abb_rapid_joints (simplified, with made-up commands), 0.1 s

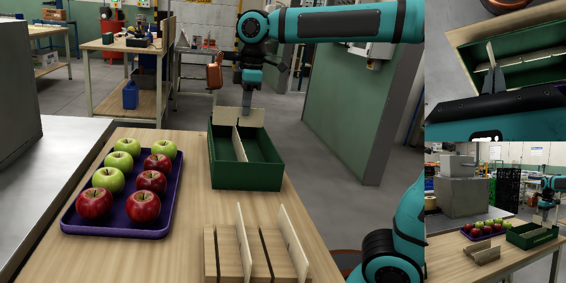R joints 23 -13 110 0 83 -27, 485 -183 981, 0 0 -100, -6 100 0, 2. Camera 591 675 1238, -2 -92 -39, -100 -1 8
MoveAbsJ [23.4,-13.0,110.2,0.1,82.6,-27.0], v10, fine, tool0;
g_MoveTo 1.9;

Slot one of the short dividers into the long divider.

MoveAbsJ [23.4,-12.8,113.6,0.1,79.0,-27.1], v150, fine, tool0;
g_MoveTo 0.2;
